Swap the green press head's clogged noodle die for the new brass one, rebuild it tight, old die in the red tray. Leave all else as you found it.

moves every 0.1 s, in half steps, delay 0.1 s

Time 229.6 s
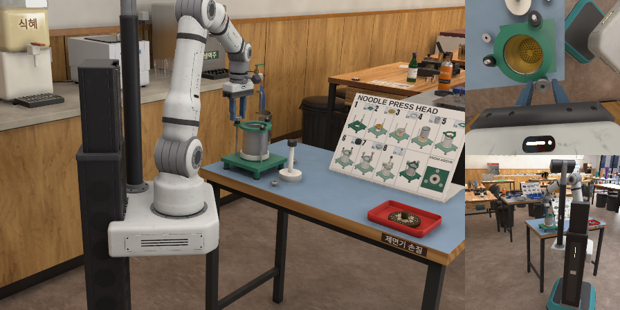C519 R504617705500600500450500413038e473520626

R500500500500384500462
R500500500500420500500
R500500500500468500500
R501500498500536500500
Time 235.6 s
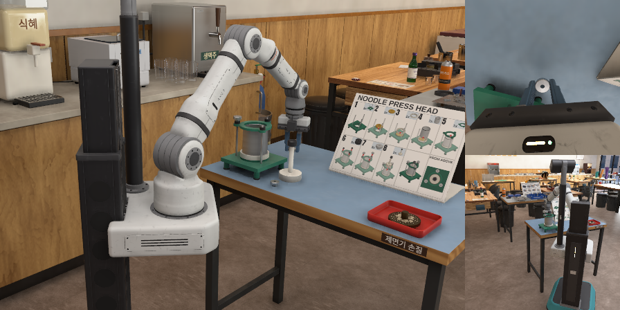C519 R555648720500600500596500473029e507545656

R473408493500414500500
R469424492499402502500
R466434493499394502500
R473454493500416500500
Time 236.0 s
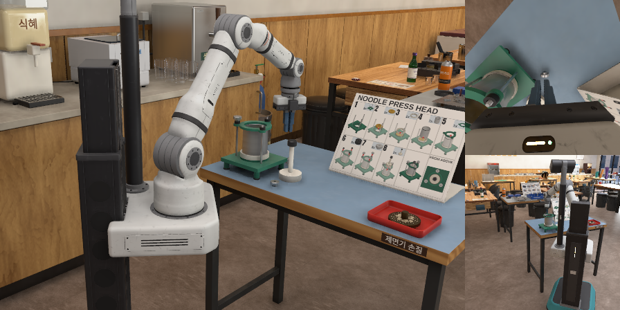C519 R549628718500600500589500545000e498535648

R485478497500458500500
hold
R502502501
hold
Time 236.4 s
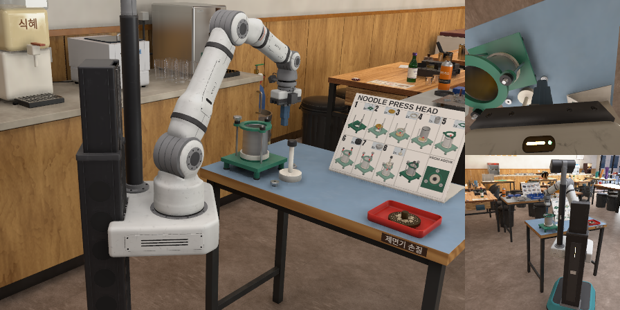C519 R547625718500600500579500561000e496534647

R500500500500500500540
R507502497504496505500
R515502493508492513500
R525508489513490519500
R529516487515488523500
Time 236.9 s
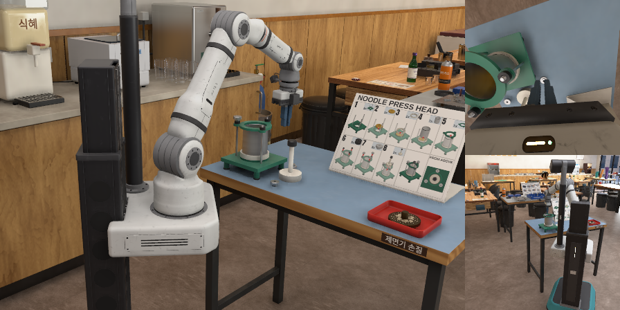C519 R548626717496600502578502563012e498534647

R532526483517486527500
R531534481519484529500
R531542478522484531500
R529550477525484530500
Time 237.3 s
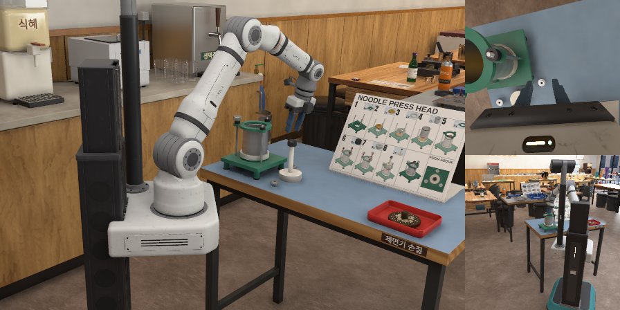C519 R555630714477596512570508571040e508539646

R528556476526484529500
R522558476526484529500
R516556477526486529500
R510556480527488527500
